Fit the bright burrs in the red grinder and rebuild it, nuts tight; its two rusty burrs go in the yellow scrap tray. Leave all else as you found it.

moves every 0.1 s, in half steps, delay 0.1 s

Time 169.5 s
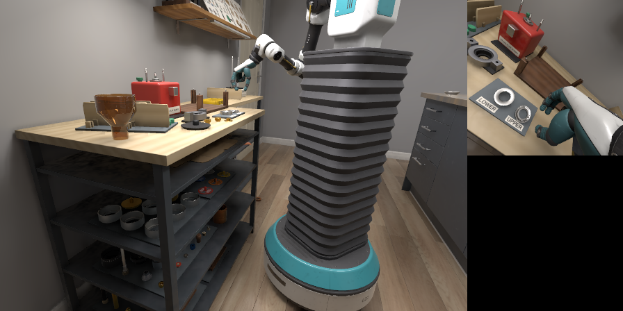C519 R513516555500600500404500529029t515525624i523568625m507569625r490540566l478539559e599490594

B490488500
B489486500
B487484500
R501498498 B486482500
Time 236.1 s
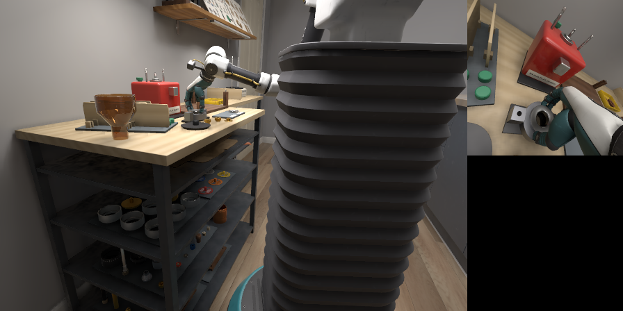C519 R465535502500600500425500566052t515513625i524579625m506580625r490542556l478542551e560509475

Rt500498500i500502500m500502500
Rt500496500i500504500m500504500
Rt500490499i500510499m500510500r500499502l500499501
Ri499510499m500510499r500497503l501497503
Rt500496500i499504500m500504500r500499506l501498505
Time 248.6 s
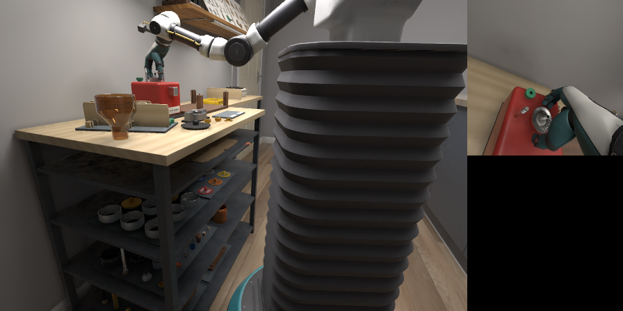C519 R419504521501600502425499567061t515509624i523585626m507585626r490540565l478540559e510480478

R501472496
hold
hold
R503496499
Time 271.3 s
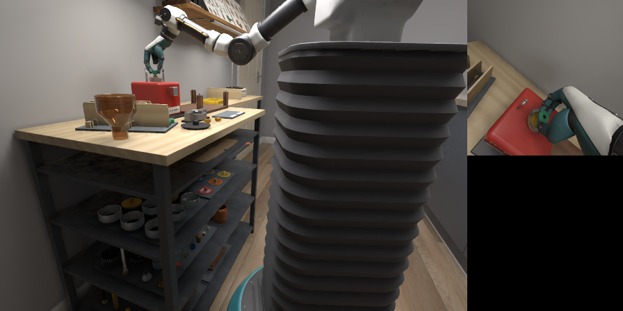C519 R420498521500600498406500534016t515533623i524564625m505564624r490543556l478541551e513478487

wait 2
Rt501517494i499491497m501493497
Rt500502500i500499500m500499500
Rt500498500i500502500m500502500
R503498499t500498500i499503500m499502500
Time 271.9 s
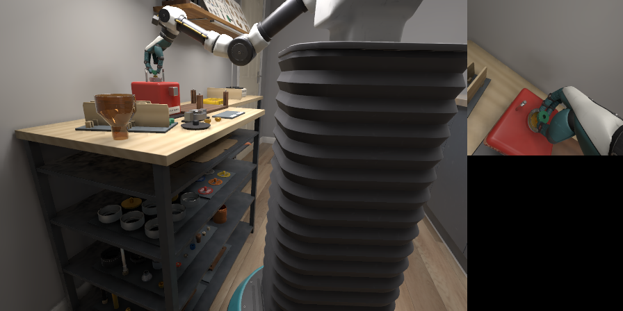C519 R420498521499600498407500537018t516532623i524564625m506564624r490543556l478541551e513478486

hold
hold
Rm500499500
Ri500499500
R499494508
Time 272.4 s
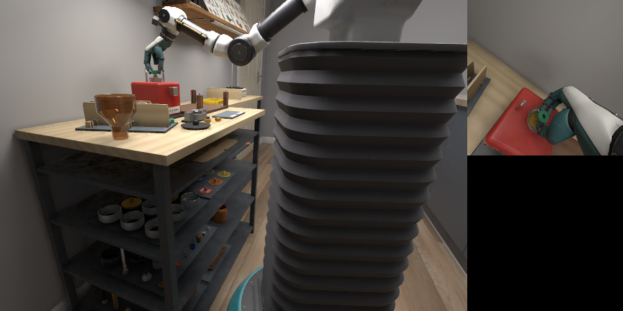C519 R420498521500600498407500537022t516529624i523568625m505566624r490543556l478541551e513478486

R493494531m500499500
R484494526
R472496479i500499500
R482498438t500503499
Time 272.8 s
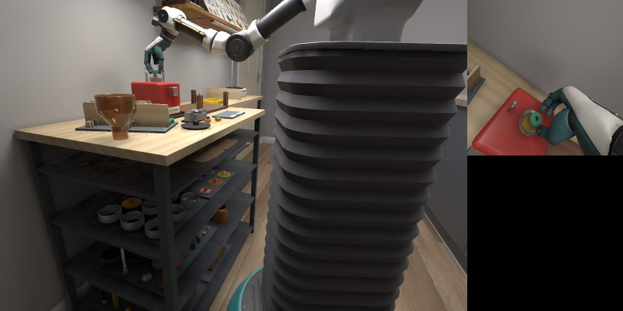C519 R418498526500600498407501537024t514526624i523567625m505565624r490543556l478541551e511475487

R512496432t505506499
R538496467t512511499
R548496531t505504499r500499501l500499501
R531498565t501499500
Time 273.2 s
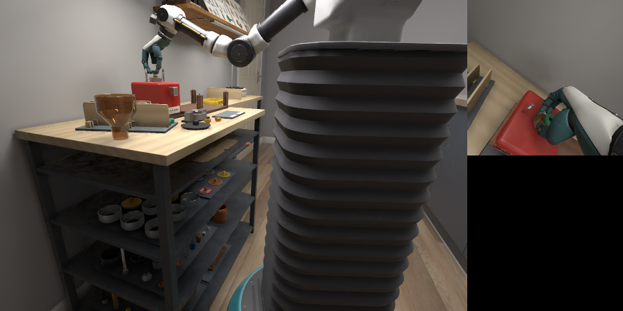C519 R420498517499600499407499536024t516530623i523566625m505572626r490543556l478541551e512480483

R498500563t499497500m500490497
R467498520i499493499r500500501
R456496458t499498501i500498500m501500501r500500502l501500501
R474496426i500501500m501502501r500498503l501499505
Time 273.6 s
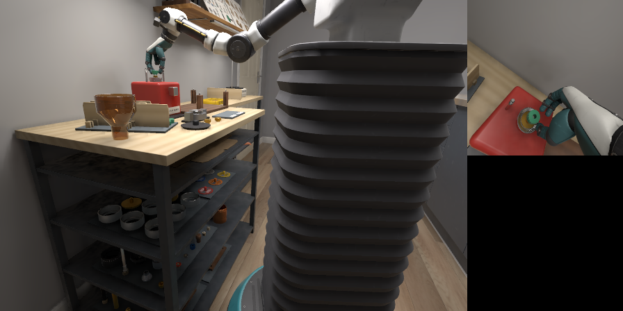C519 R418498526500600498407501537022t515528623i523566625m505564624r490542557l478540551e512476488

R510496431i500501500m501503501r500498503
R538496471t510507500i500501500r500498503
R551498536t503503500r500500502
R530498569r500500502l500500502
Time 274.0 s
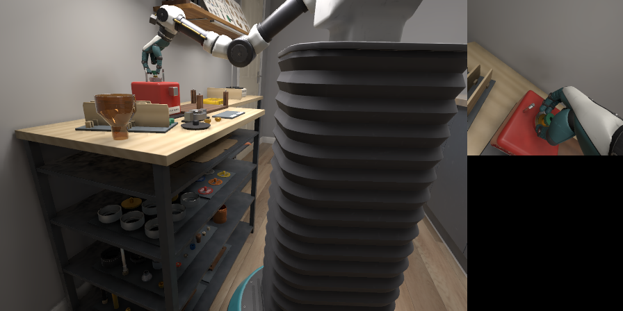C519 R420498517499600499407500536028t515527624i523567625m507572626r490540561l478539556e512480483

R497500565t499500500m499492498r500500502
R467498520m499496499
R456494458m500499500r500500502l501500501
R476494427t500499500m500501500l501500501
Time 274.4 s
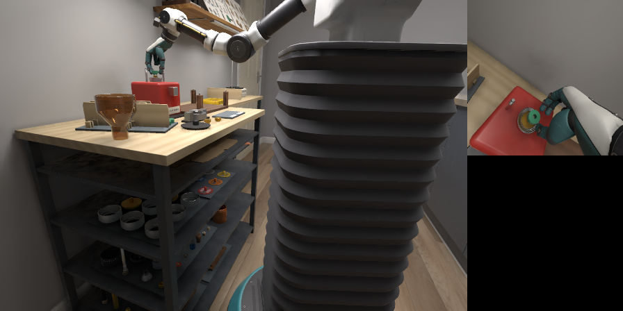C519 R418499526500600498407501537025t514527624i524567625m506566625r490540563l478539558e512476488

R512494432r500500502
R539496476t510507500
R550498538t503503500
R532498569t500501500
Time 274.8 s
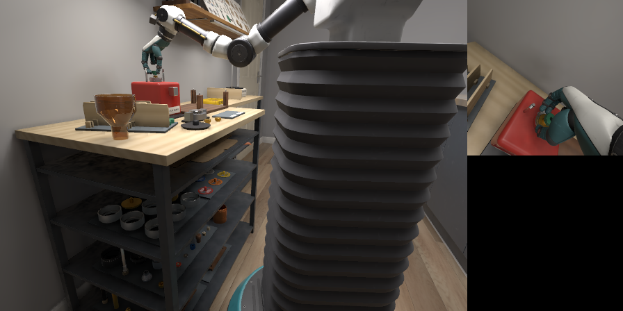C519 R420498517499600498407500536029t516526624i524567625m507572626r490540565l479539559e512480483

R495500564m499492499
R466498522
R453494459m500499500l500500501
R474494426
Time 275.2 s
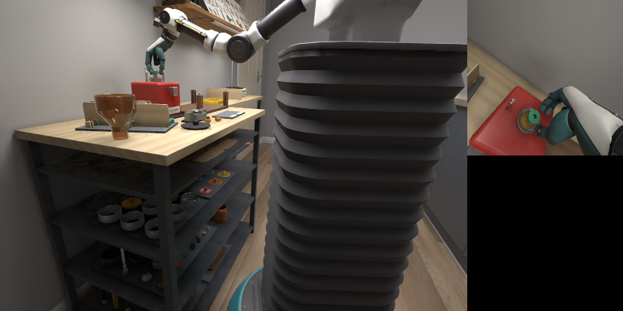C519 R418499526500600498407501537026t515526624i524567625m506567625r490540565l479539559e512476488

R512494432
R541496475t510508500
R552498538t503503500
R529498571t500501500
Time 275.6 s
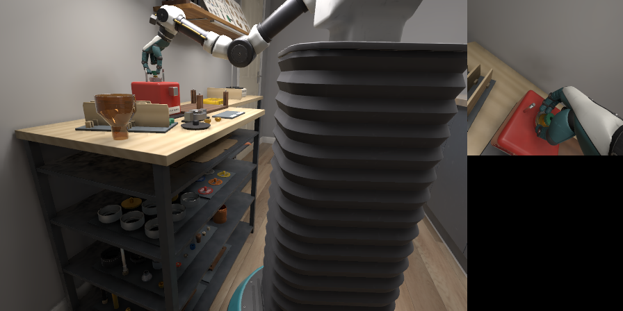C519 R420498517499600498407500536028t516526624i524567625m507572626r490540566l479539560e512480483

R495500564m499492498
R467498520
R455494460
R476494427
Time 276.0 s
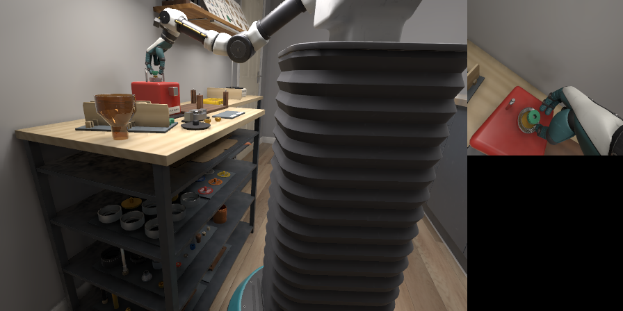C519 R418499526500600498407501537026t515526624i524567625m506567625r490540566l479539560e512476488

R512494432
R539496474t510508500
R550498538t503503499m500501500
R531496571t501501500
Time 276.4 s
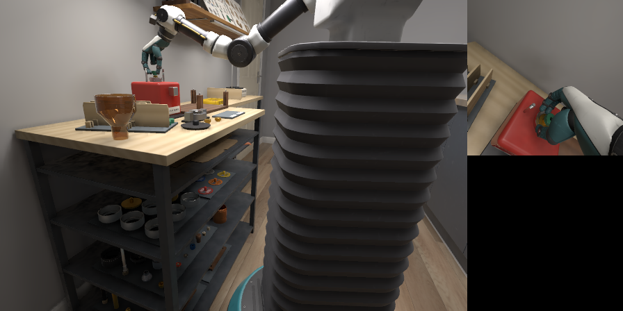C519 R420498517499600498407500536028t515526625i524567625m507571626r490540566l479539560e512480483

R497498565m498492498
R468498522t499499500
R455496460m500499500
R474496426
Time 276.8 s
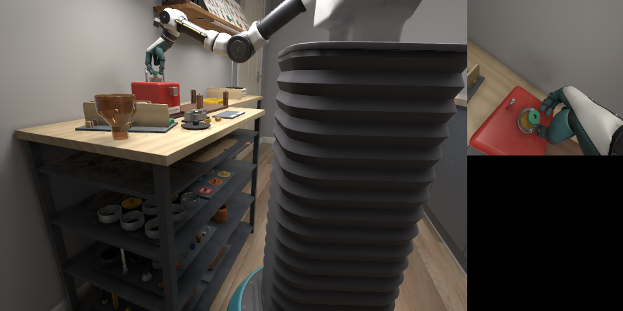C519 R418499526500600498407501537026t515526624i524567625m506567625r490540566l479539560e512476488

R512494432
R541496477t509508500
R552498538t503503500
R530498569t500501500
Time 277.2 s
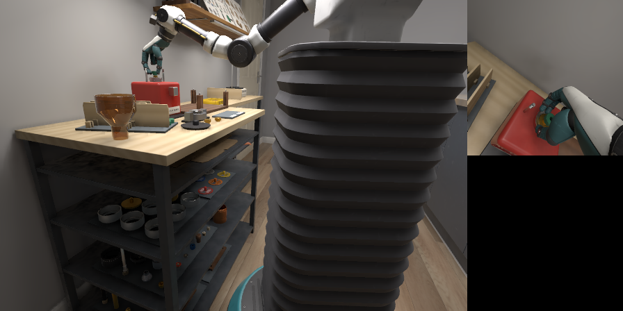C519 R420498517499600498407500536028t515526624i524567625m507572626r490540566l479539560e512480483

R495498564m499492498
R466496522
R455494460m500499500
R476496427
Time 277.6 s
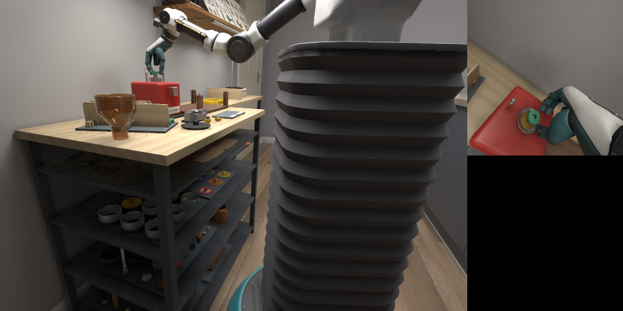C519 R418499526500600498407501537026t514526624i524567625m507567625r490540566l479539560e512476488

R514496433t505502500
R541496477t510508500
R549498540t503503500
R529498571t500501500
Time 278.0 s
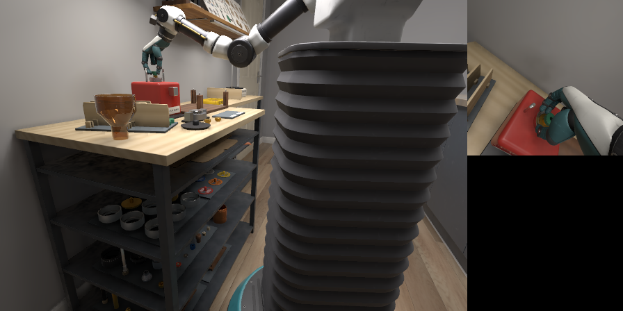C519 R420498517499600498407500536028t516526624i524567625m507572626r490540566l479539560e513480483

R495500564m498492498
R467498520
R455494460m500499500
R476494427m500501500
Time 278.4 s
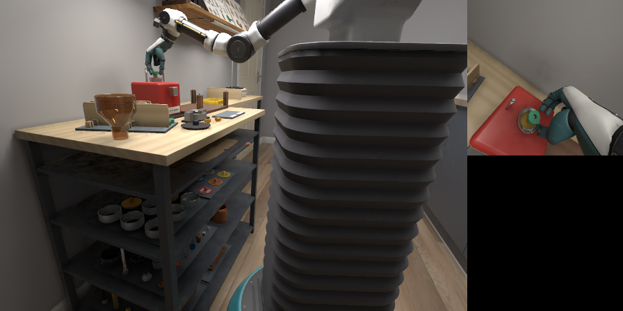C519 R418499526500600498407501537025t514527624i524567625m506567625r490540566l479539560e512476488

R512494432
R539496474t511507500
R552498538t504503500
R531496571t501501500
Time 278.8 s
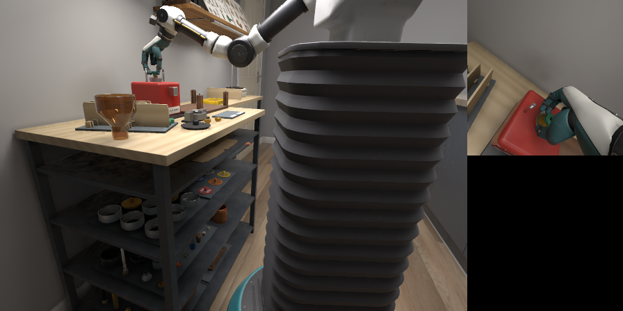C519 R420499517499600498407500536029t516526625i524567625m507572626r490540566l479539560e512480483

R495498564t499500500m499491498
R475496527
R483494477m500499500
R499496457
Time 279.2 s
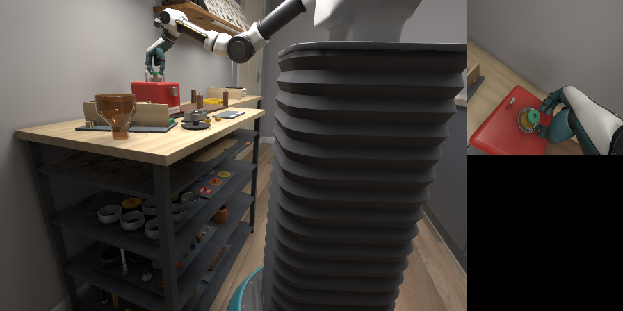C519 R419499527500600498407501537025t515527625i524567625m506567625r490540566l479539560e512476488

R507496469
hold
hold
hold
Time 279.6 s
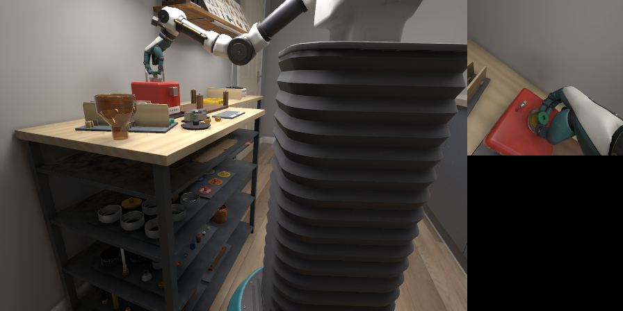C519 R420499521500600498407500537026t515526625i524567625m506567625r490540566l479539560e512478486

hold
hold
R500494494t500506500i500495500m500495500
hold
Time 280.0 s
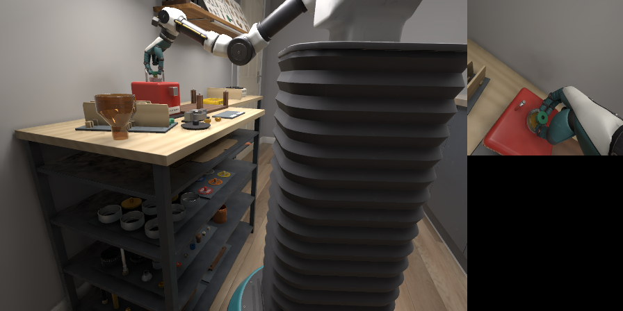C519 R420499522500600498407500537026t515526625i524567625m506567625r490540566l479539560e512478486

Rt500503500i500495500m500495500
Rt501507498i500498499m500499499
R501496498t502519493i499492497m500493496r500501498l500500498
R501496496500506500500t504530488i498488495m500489494r500500497
R501494496500534500500t504531487i498487495m499488494l501500497
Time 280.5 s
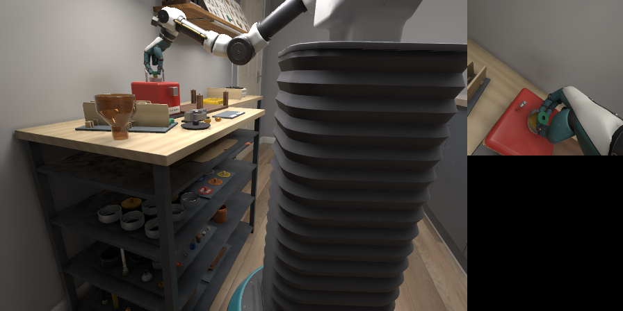C519 R420499521500600498407501537018t514529624i524563625m506562624r490540565l479539559e512478486

R501494498501568498500t505532487i497486495m499487494r500500497
R501494498501588498500m499486494r500500497l501501498
R499494497503586499500l500500498
R501494498503558499500t510531487i498486495r500500497l500500498
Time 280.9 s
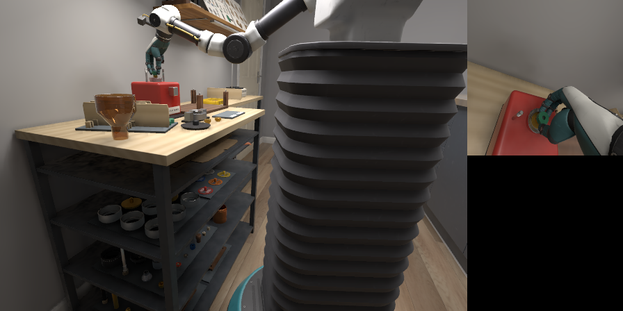C519 R420499521500600498432502574016t510531624i523562625m506562624r491540561l479540556e508478479

hold
Rt513530488r500501497l500501498
hold
Rt513528489i497488496m500488495r499501498l500501498
